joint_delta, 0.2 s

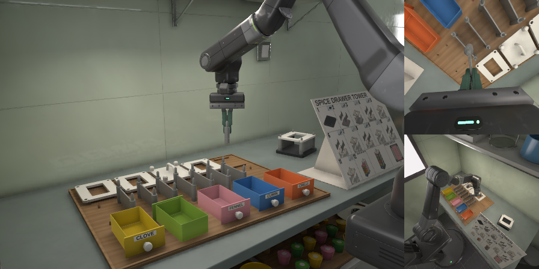R joints -8 48 68 0 64 50, 651 21 171, 0 0 -100, 67 75 0, 3. Torso joints 515. Base. Camera -141 702 410, 78 -57 -24, -59 -80 -3

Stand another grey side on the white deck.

R553499499500502498497 B500500500
